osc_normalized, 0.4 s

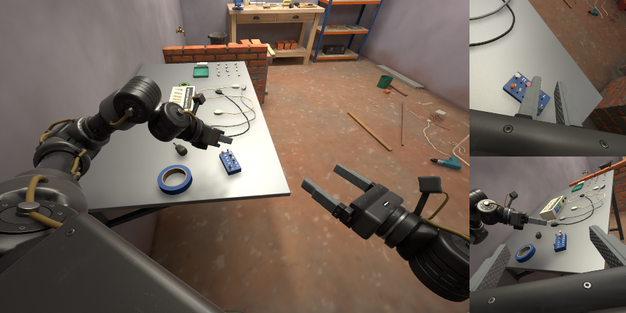R 443 3 224, 43 90 -7, 87 -44 -24, 110. L 531 304 140, 71 -30 -64, -23 -96 19, 20. Camera 121 40 547, 62 35 -71, 49 -87 0

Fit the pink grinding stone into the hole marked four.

[0.000, 0.000, 0.000, 0.000, 0.000, 0.000, -1.00, 0.019, -0.057, -0.136, 0.108, 0.208, 0.281, 0.63]
